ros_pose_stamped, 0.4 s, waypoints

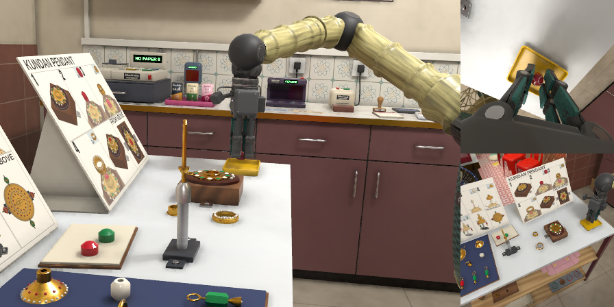R 645 -224 903, 1 1 -100, 17 -99 0, 21. Camera 642 962 1152, 2 -98 -21, -100 -3 4
pose: {position: {x: 0.6447, y: -0.2241, z: 0.9028}, orientation: {x: -0.997, y: -0.083, z: -0.005, w: 0.003}}
gripper: {position: 0.0206}

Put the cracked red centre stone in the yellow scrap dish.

pose: {position: {x: 0.6447, y: -0.2241, z: 0.8788}, orientation: {x: -0.997, y: -0.083, z: -0.002, w: 0.004}}
gripper: {position: 0.0157}
